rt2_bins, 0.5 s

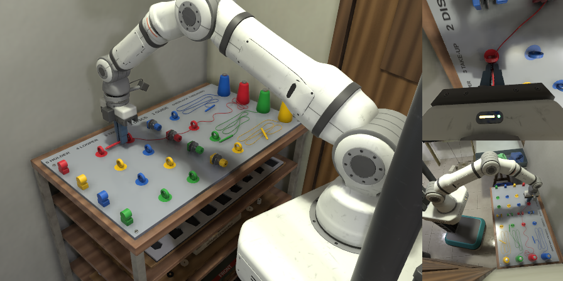R 710 216 19, 1 0 -100, -97 -26 -1, 6. Base. Camera -237 520 649, 70 -46 -55, -53 -85 2

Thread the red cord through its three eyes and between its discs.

0 127 131 129 128 128 128 255 128 128 128
